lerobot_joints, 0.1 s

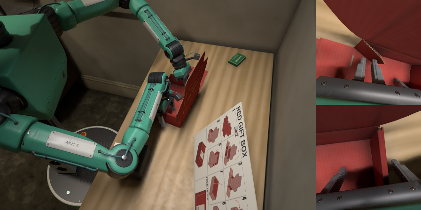R joints 64 10 -82 88 51 -102 96, 576 4 25, 17 -23 -96, -39 -91 15, 108. L joints 86 41 -110 92 85 -33 35, 685 155 49, 36 -43 -83, -36 -88 31, 14. Torso joints 614. Base. Camera 618 -582 905, -9 59 -80, 100 3 -8
{"right_j1.pos": 64.0, "right_j2.pos": 10.2, "right_j3.pos": -82.0, "right_j4.pos": 87.7, "right_j5.pos": 51.0, "right_j6.pos": -102.0, "right_j7.pos": 95.9, "right_grip.pos": 98, "left_j1.pos": 86.2, "left_j2.pos": 41.4, "left_j3.pos": -110.4, "left_j4.pos": 91.7, "left_j5.pos": 84.7, "left_j6.pos": -32.8, "left_j7.pos": 35.4, "left_grip.pos": 13, "t1.pos": 613.9, "forward.pos": 0.0, "left.pos": 0.0, "turn_left.pos": 0.0}

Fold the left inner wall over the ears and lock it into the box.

{"right_j1.pos": 63.7, "right_j2.pos": 9.0, "right_j3.pos": -83.3, "right_j4.pos": 85.2, "right_j5.pos": 51.0, "right_j6.pos": -102.6, "right_j7.pos": 95.0, "right_grip.pos": 100, "left_j1.pos": 85.9, "left_j2.pos": 40.1, "left_j3.pos": -109.7, "left_j4.pos": 89.8, "left_j5.pos": 86.1, "left_j6.pos": -33.1, "left_j7.pos": 34.1, "left_grip.pos": 13, "t1.pos": 612.8, "forward.pos": 0.0, "left.pos": 0.1, "turn_left.pos": 0.0}
